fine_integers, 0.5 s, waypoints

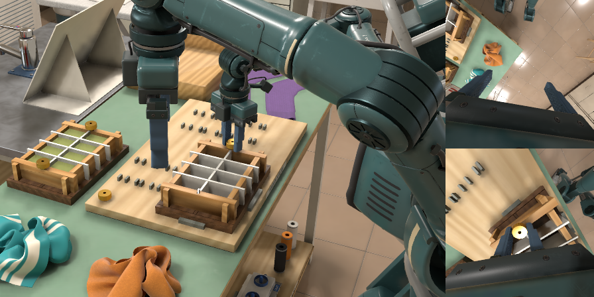R 324 -436 102, 0 0 -100, -63 78 0, 29. L 469 117 447, 0 0 -100, 0 100 0, 110. Base. Camera 438 844 867, -6 -85 -52, -100 5 3
32450,-43624,10162,-10420,29624,-10,2904,46887,11740,44670,3,31415,-3,11000,0,0,0

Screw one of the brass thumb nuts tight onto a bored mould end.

32447,-43620,10165,-10448,29614,-4,4441,46888,11740,44674,2,31414,-3,11000,-5,6,1
